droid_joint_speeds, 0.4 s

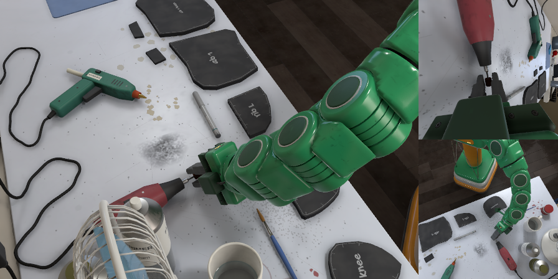R joints -11 23 -30 11 -36 20 28, 716 490 777, 70 -23 -68, 57 -39 72, 17. Camera 454 945 1485, 30 -58 -76, -92 -39 -6

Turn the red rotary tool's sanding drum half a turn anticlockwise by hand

[0.00, -0.01, 0.00, 0.01, 0.04, -0.02, -0.01, 0.70]
